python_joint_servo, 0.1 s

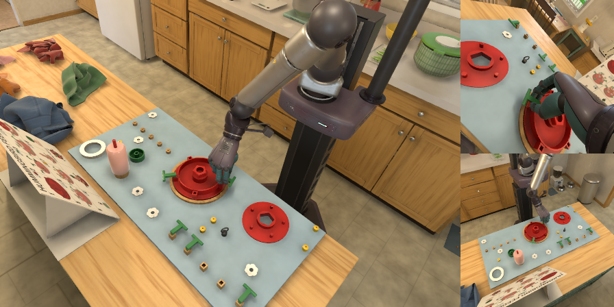R joints -16 50 -40 126 -57 -50 44, 456 -59 80, 0 2 -100, 97 25 0, 7, tips 15 35 124, 24 57 125, 7 57 126, -10 43 56, -22 42 51. Torso joints 798. Base. Camera 987 322 843, -58 -41 -71, -64 76 9
arm.servo_j([-0.277, 0.880, -0.692, 2.201, -0.988, -0.864, 0.773])
arm.gripper.move(0.007)
arm.move_thumb(0.015, 0.035, 0.124)
arm.move_index(0.024, 0.057, 0.125)
arm.move_middle(0.007, 0.057, 0.126)
arm.move_ring(-0.010, 0.043, 0.056)
arm.move_little(-0.022, 0.042, 0.051)
torso.move(0.798)
base.move(0.000, 0.000, 0.000)

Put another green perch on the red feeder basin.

arm.servo_j([-0.294, 0.893, -0.691, 2.203, -0.944, -0.846, 0.760])
arm.gripper.move(0.000)
arm.move_thumb(0.017, 0.050, 0.119)
arm.move_index(0.022, 0.049, 0.122)
arm.move_middle(0.006, 0.048, 0.122)
arm.move_ring(-0.011, 0.043, 0.056)
arm.move_little(-0.022, 0.041, 0.051)
